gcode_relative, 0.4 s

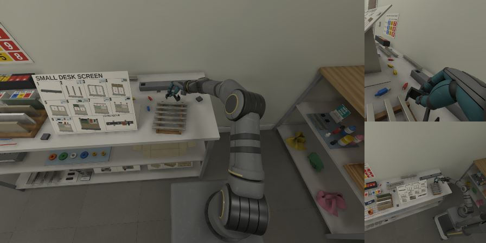R 643 182 97, -2 57 -82, 87 42 27, 1, tips 13 32 105, 18 45 106, 3 45 106. Base. Camera 13 153 694, 59 -4 -81, -6 -100 0

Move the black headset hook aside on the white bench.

G91 G1 X-0.3 Y-0.4 Z0.3 A0.0 B0.0 C0.0 S0.1
M100 (base) -51.0 -81.0 0.0
